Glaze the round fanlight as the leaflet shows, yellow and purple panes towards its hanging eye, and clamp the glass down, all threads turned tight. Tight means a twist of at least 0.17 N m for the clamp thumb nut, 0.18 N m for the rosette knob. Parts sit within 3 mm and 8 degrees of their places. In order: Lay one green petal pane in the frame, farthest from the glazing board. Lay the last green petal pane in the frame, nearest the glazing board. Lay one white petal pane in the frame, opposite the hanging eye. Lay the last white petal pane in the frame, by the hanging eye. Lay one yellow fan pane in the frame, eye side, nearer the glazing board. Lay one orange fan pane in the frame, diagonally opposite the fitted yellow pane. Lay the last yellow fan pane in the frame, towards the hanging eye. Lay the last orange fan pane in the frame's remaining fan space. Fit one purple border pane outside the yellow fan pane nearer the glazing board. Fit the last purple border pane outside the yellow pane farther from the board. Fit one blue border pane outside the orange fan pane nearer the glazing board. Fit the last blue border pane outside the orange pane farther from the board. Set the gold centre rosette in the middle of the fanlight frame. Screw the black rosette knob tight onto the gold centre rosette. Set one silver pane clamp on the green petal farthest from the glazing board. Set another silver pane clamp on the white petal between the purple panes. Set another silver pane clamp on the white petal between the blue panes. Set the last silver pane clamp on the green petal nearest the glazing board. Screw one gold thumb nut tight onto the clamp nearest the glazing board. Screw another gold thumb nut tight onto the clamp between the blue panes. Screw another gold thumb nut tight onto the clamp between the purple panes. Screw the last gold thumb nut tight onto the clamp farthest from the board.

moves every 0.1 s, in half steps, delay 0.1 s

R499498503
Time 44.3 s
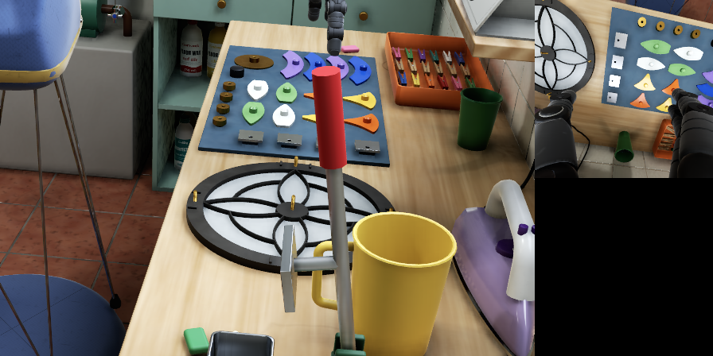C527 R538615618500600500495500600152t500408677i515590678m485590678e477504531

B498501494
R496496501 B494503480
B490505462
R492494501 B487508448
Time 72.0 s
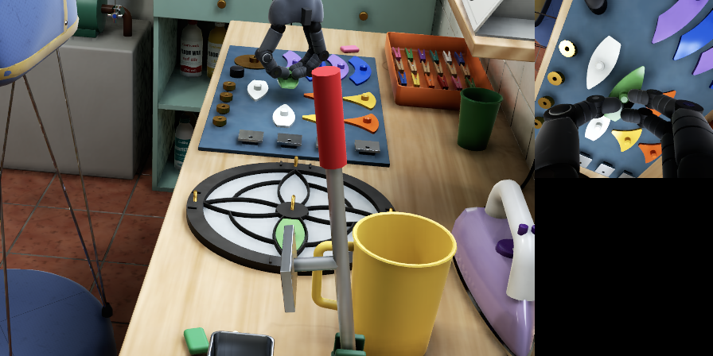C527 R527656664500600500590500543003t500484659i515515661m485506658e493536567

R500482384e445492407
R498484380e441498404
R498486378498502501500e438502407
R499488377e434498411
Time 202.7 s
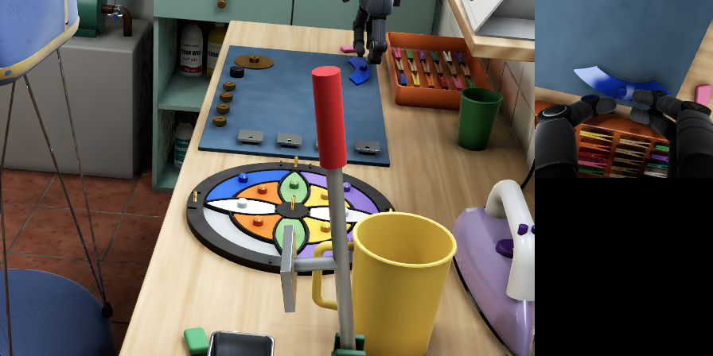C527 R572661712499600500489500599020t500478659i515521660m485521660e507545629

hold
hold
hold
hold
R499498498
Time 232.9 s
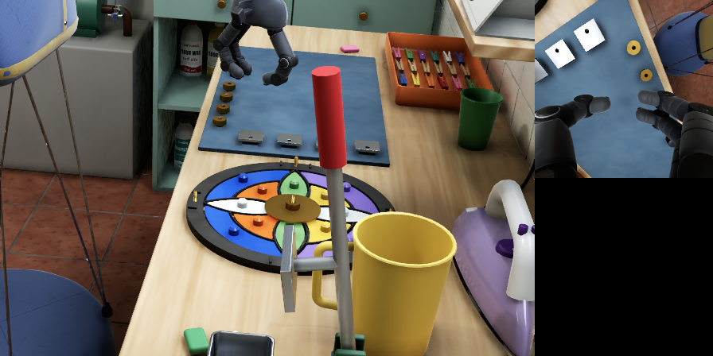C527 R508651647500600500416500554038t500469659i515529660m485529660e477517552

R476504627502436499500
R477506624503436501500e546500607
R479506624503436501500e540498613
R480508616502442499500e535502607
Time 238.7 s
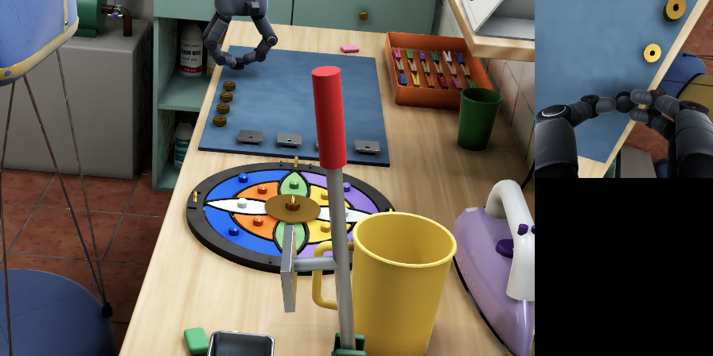C527 R500660693500600500404500471019t500477659i515519660m485519660e496518600

R514468419500472500500i500494497
R518480393500464500500e460478402
R520486379498458501500e455480395
R520490375498456501500e450484395
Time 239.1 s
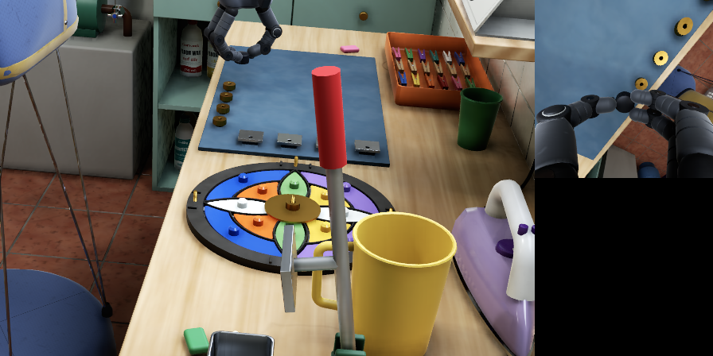C527 R503653677500600501411501454019t500477659i515519660m485519660e489512584

R521490376500456500500e447486397
R520490375498456501500e443488398
R520488375498456501500e439490405
R519490377498456501500e439494409
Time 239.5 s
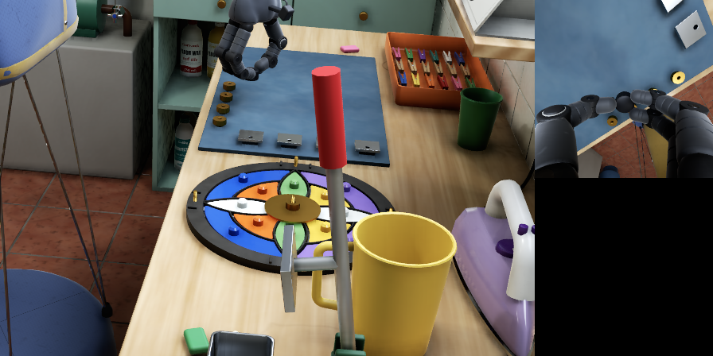C527 R507651650500600501431501428019t500477659i515519660m485519660e478508562

R521490376497458499500e437494414
R520494375497458499500e438498421
R520498375498456501500e440502426
R521500376500456500500e441504432
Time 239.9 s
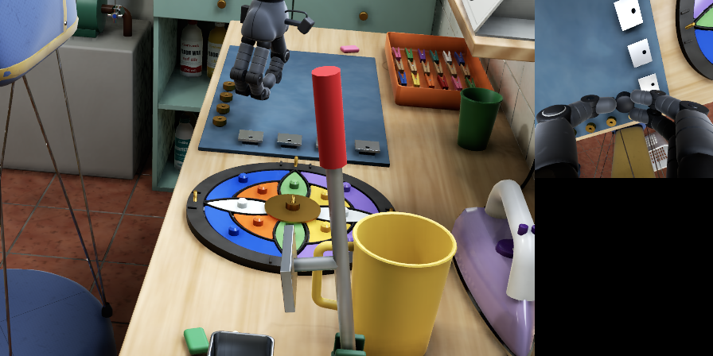C527 R512650623500600501457500410019t500477659i515519660m485519660e464507543

R521504376499456498500e443508438
R520506379497458499500e450522437
R522506383497458499500e452560418
R521506381497458499500e450600400
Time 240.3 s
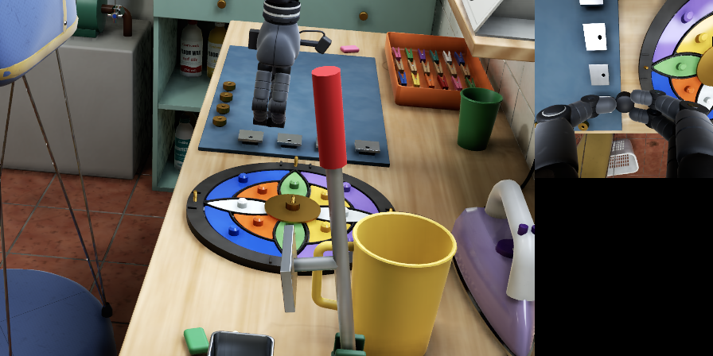C527 R517651596500600501488501401019t500477659i515519660m485519660e451509528

R518506375497458499500e448614400
R519508373497456499500e448582425
R520508379497458499500e458540455
R518508395497462499500e469518475
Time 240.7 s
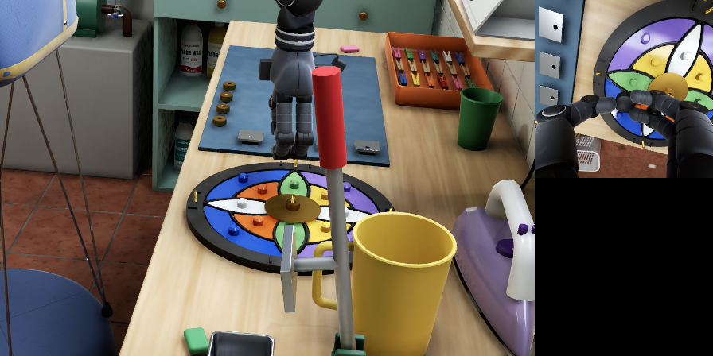C527 R521653569500600501520501402019t500477659i515519660m485519660e440528509

R515510416497470499500
R509514448497480499500
R505514476
R502508495497498499500
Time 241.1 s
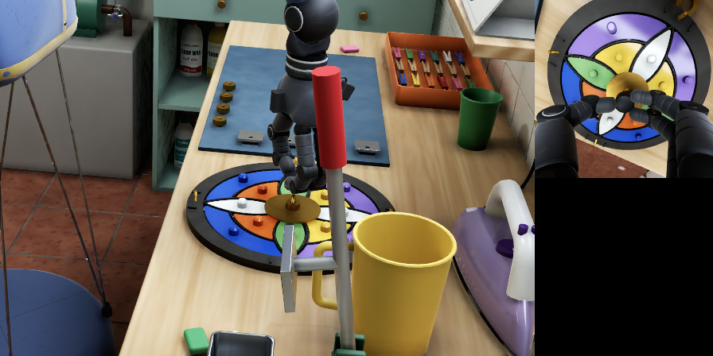C527 R524656550499600501541501409019t500477659i515519660m485519660e434531504

hold
hold
hold
hold
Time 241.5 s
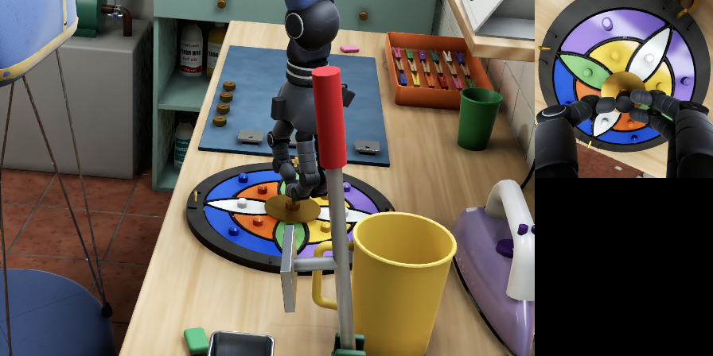C527 R525658549500600500542500409019t500477659i515519660m485519660e434532504

hold
R499496503
R499494503
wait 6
R497498503
R497500503
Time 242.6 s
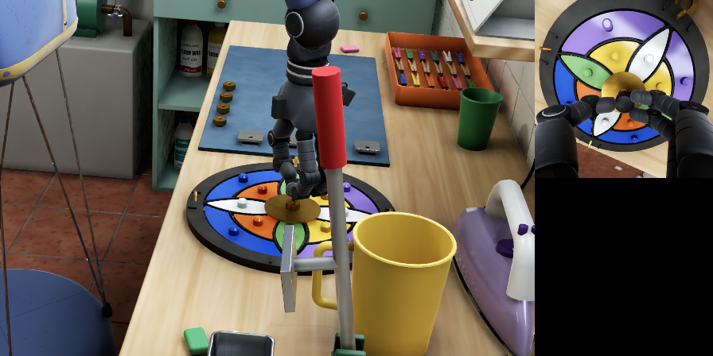C527 R525657549500600500542500409019t500477659i515519660m485519660e434531504

R497504503
R499506503
R498506501
R498504501
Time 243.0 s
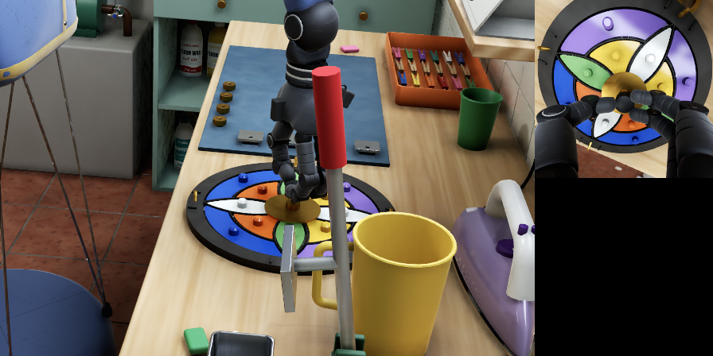C527 R525659550500600500542500409019t500477659i515519660m485519660e435532504

hold
hold
hold
hold
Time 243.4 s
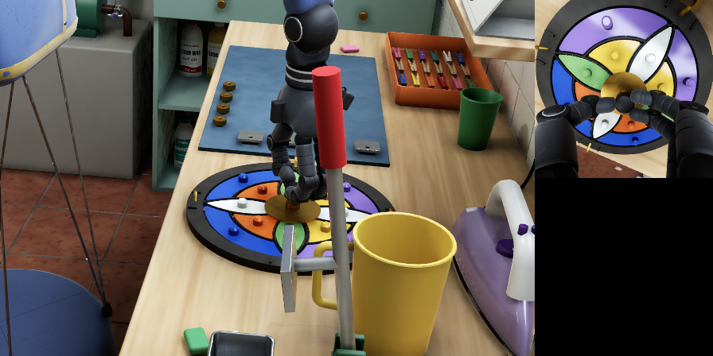C527 R525659549500600500542500409019t500477659i515519660m485519660e435532504

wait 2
R499498503
hold
R497500503
hold
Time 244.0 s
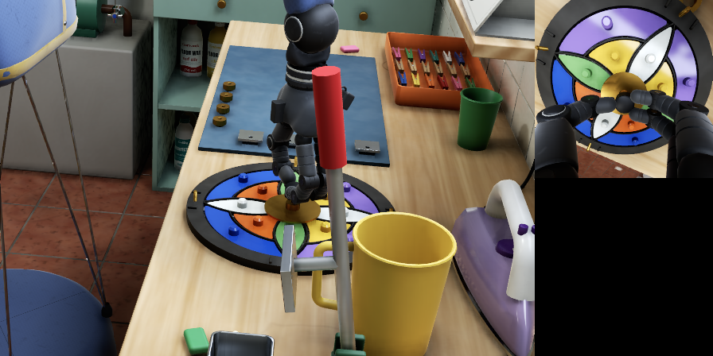C527 R525659549500600500542500409019t500477659i515519660m485519660e435532504

hold
hold
R498498501
hold
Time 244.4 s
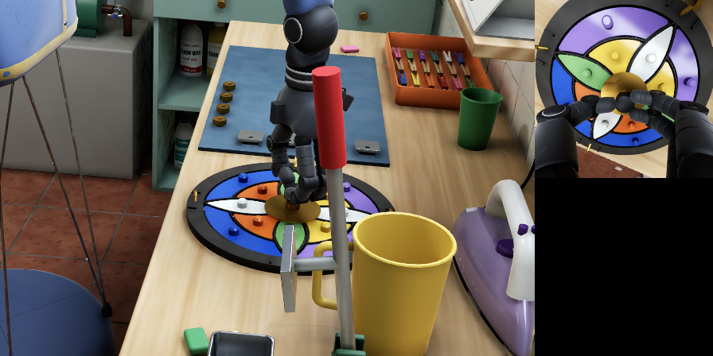C527 R525660549500600500542500409019t500477659i515519660m485519660e435533504

hold
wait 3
R499502503t500510495i500492496m500493497
R499508503500506500500t500512494i500490495m500491496
R499506503500540500500t500511494
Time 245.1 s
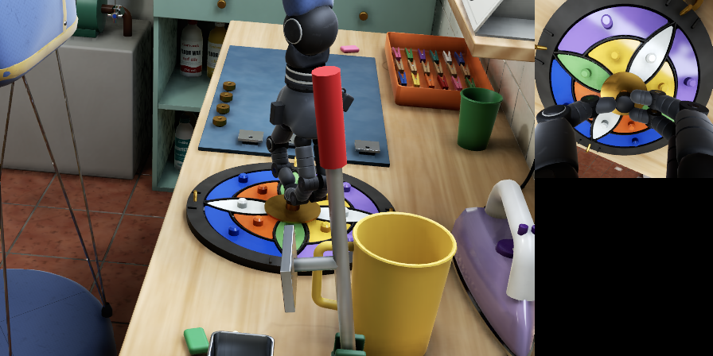C527 R525660549500600500542500409019t500477659i515519660m485519660e435533504

R501500502500578500500t500509495i500492496m500492496e502518495
R501500502500598500500t500508496
R501500502500600500500m500493497
R501500502500602500500t500508497i500493497e499524492
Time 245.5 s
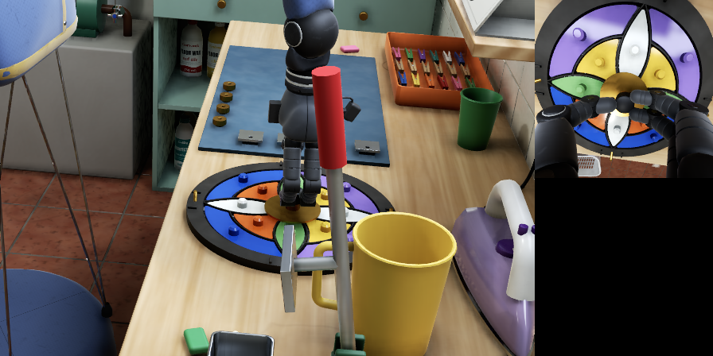C527 R525661549500600500497500400018t500478658i515518659m485519660e435536503

R500500500498604501500
R500500500498604501500
R500500500500602500500e499522492
R500500500499600498500
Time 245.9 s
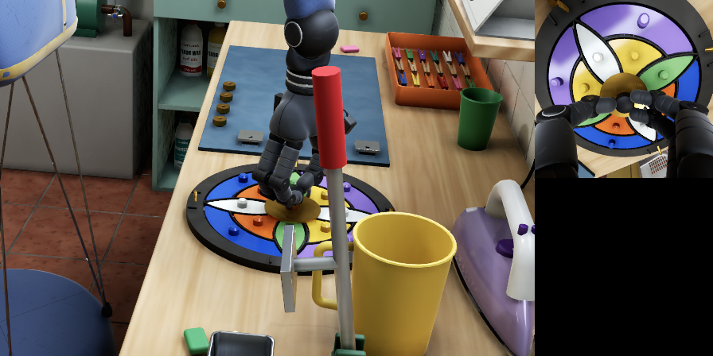C527 R525661549500600500430500429018t500478658i515518660m485519660e435540502

R500500500499600498500
R498500501500602500500e497520493
R498500501500600500500
R498500501498600501500
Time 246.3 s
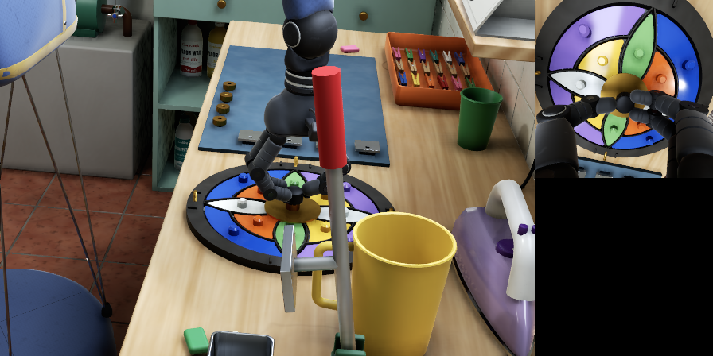C527 R525661549500600500400500493018t500478658i515518660m485519660e434543500

R497500499500598500500t500507497m500493497e500518496
R497500499500598500500
R496500502500598500500
R496500502500600500500e501518497
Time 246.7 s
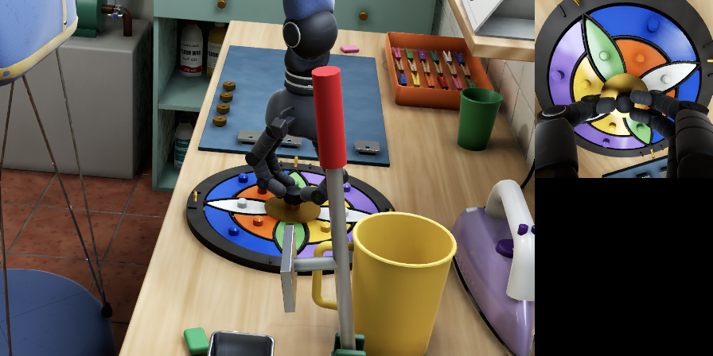C527 R525661549500600500421500561018t500478658i515518660m485520660e433546499

R496500502500598500500
R496500502498596501500
R496500502500596500500e501516497
R497500503500596500500
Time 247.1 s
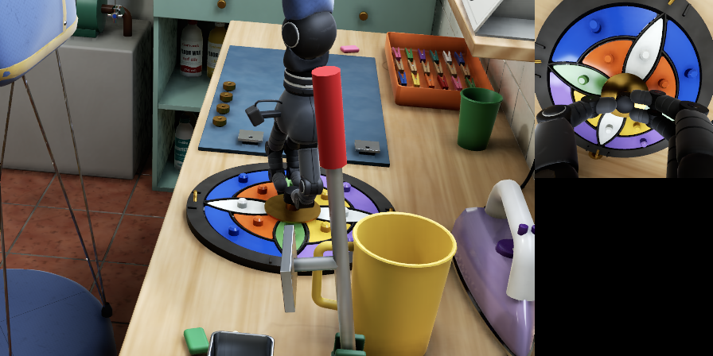C527 R524661549500600500480500598018t500478658i515518660m485519660e433549498

R497500503500598500500
R497498503500600500500e501518497
R497498503500598500500
R497498503498596501500e504512500
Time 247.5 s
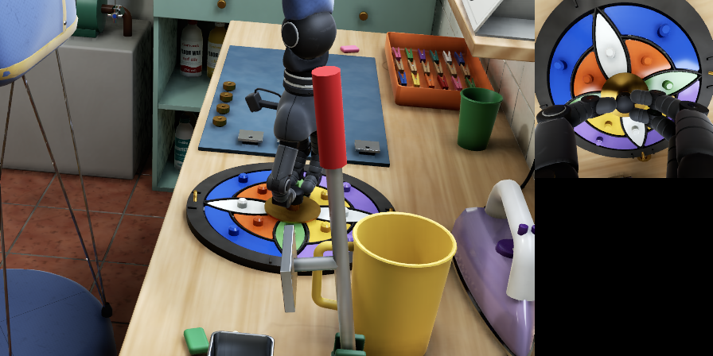C527 R524661549500600500549500587018t500478658i515518660m485519660e432552497

R497498503498598501500
R498498505500596500500e502512499
R499498503500596500500
R499498503500594500500e501492502
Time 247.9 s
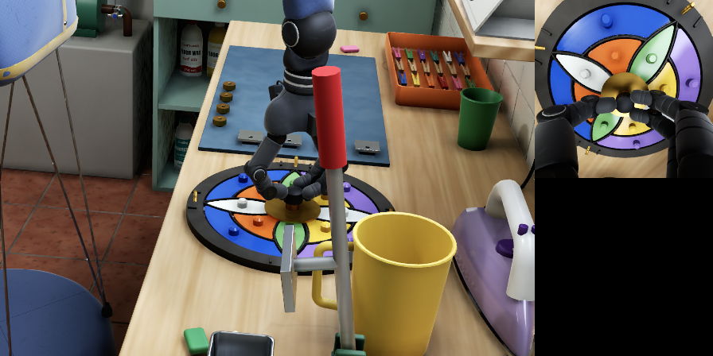C527 R524661549500600500594500534018t500478658i515518660m485519660e433554497

R500498504500592500500t500504498i500496498m500496498e502484504
R500498504500594500500t500501500i500499500m500499500
R500498504500588500500t500499500i500501500m500501500e502510499
R499498503500526500500t500497500i500503500m500503500
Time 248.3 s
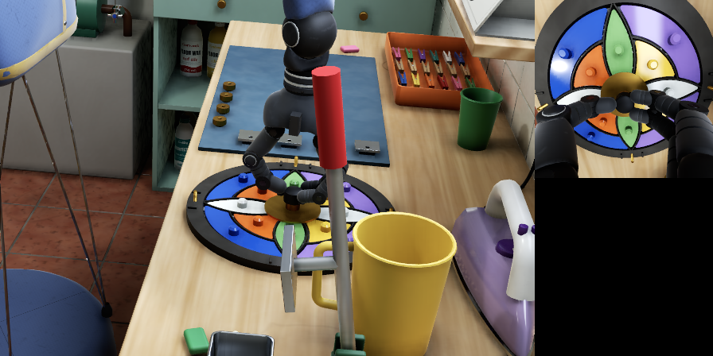C527 R524661549500600500594500466019t500477658i515518660m485520660e433553497

R499496503500452500500t500496500i500504500m500504500
R498498501500410500500e501492502
R498496501499402498500i500503500m500503500
R496496502499402498500t500501500e499488503
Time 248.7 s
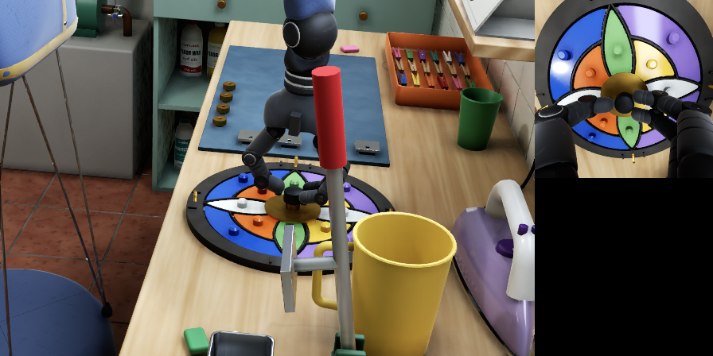C527 R524661549500600500598500482026t500473658i515522660m485523660e433552498

R496496502500404500500t500501500i500502500
R498496501500400500500
R501496502500402500500e501490502
R499496503500404500500
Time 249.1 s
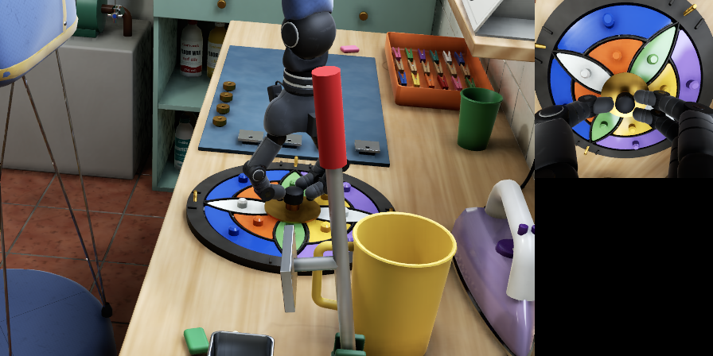C527 R524661549500600500585500552028t500474658i515524660m485525660e433550498

R499496503500402500500e504490505
R498498501500402500500
R500498500500402500500e502488504
R500498500500402500500
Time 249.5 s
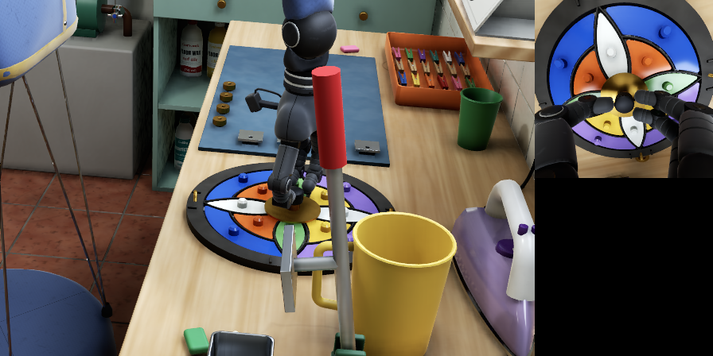C527 R524661549500600500530500595028t500474658i515525660m485525660e433547499

R501494502500402500500e505486506
R499496503500402500500
R499496503500404500500e502488504
R499498503500404500500
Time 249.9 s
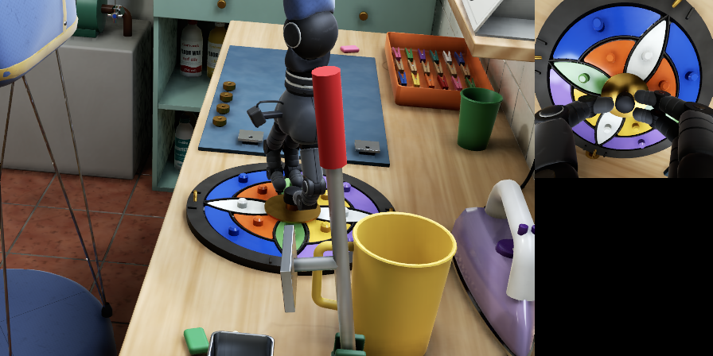C527 R525661549500600500460500591028t500474658i515525660m485525660e434543500

R499496503502402499500e502486505
R499498503500402500500
R499496503499402498500
R499496503500404500500e502488505
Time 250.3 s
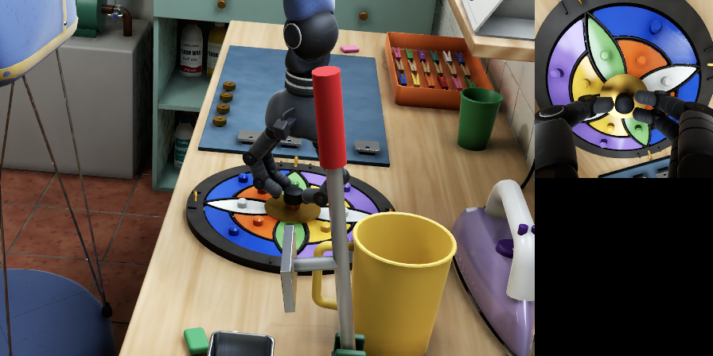C527 R525661549500600500409500542028t500474658i515525660m485525660e434540501

R497496503500404500500
R500496504500402500500e502484505
R499496503502402499500
R499496503502402499500e503484507
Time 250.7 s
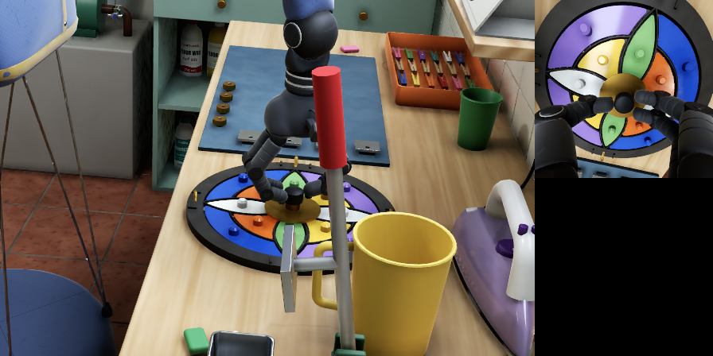C527 R525661549500600500404500473028t500474658i515525660m485525660e435536503

R497498503500404500500
R497496503500404500500
R497496503500404500500t500501500i500499500m500499500e503486507
R498498501502402499500t500503499i500498499m500497499
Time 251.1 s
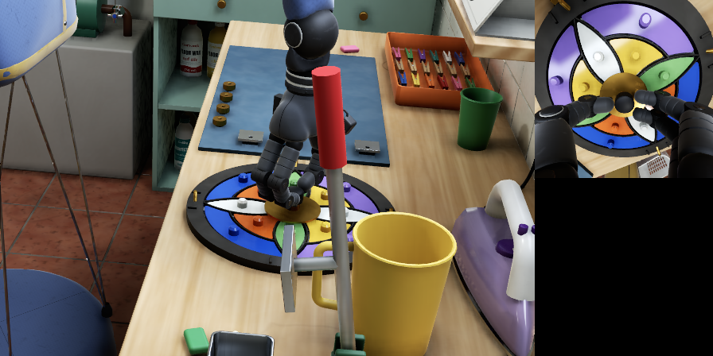C527 R525661549500600500445500416028t500474658i515525660m485525660e435533504

R499496503502402499500t500502500i500499500m500499500e504482509
R498496501500402500500t500505498i500496498m500496498
R497496503499402498500t500509496i500493497m500493497
R496498502500438500500t500513493i500490495m500490495e500512496
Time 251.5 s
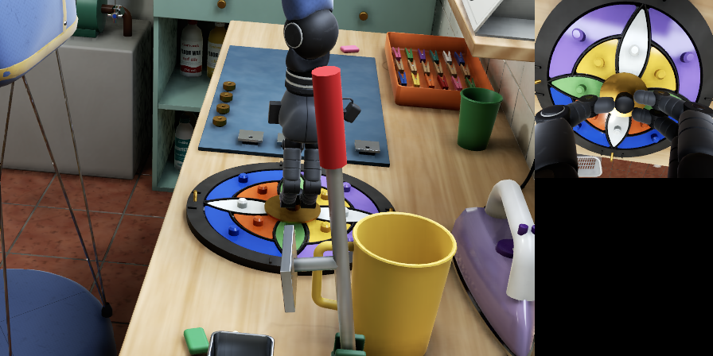C527 R525661549500600500514500401025t500476658i515523660m485523660e436528507

R498496501500514500500t500511495i500492497
R499496498500574500500t500511495i500492498m500491497
R499496498500598500500t500511495m500490496
R497498499500600500500t500512494i500492497
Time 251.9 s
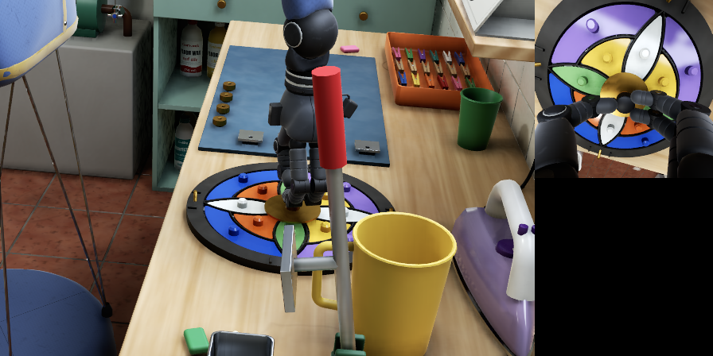C527 R525661549500600500517500401018t500479657i515519658m485520659e435531505

R498498501500600500500
R498498501498600501500t500511495i500493497m500491496
R498498501498600501500t500510495i500494497m500492496e501522493
R496498502500598500500
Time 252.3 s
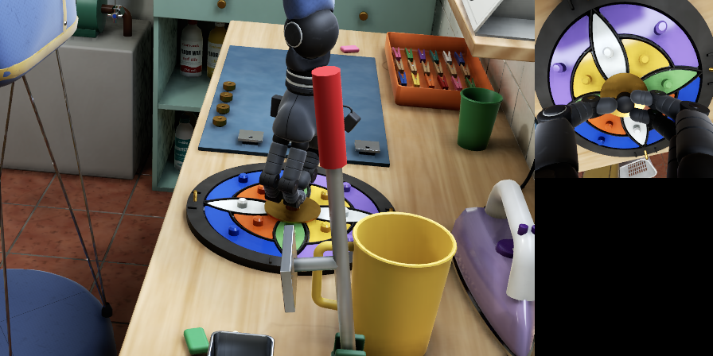C527 R525661549500600500447500415018t500479657i515519659m485520659e435536503

R496498502500598500500t500509496e496520491
R496498500500598500500
R496498502498596501500
R496498502498594501500i500495497m500493496e501510497
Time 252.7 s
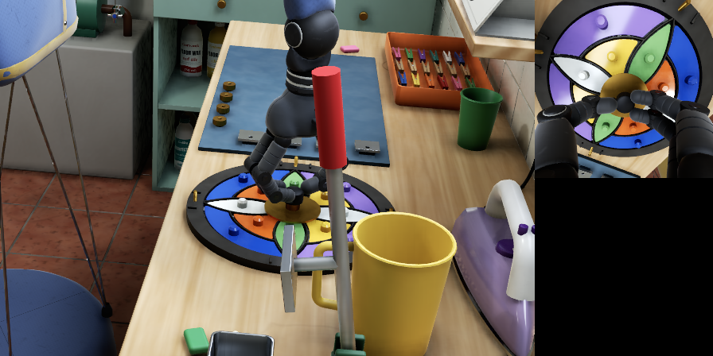C527 R525661549500600500404500470018t500479657i515519659m485520659e434540501

R497498503500592500500i500495498m500493497e500500500
R497498503500596500500
R497498503498598501500e499518494
R497500503498598501500
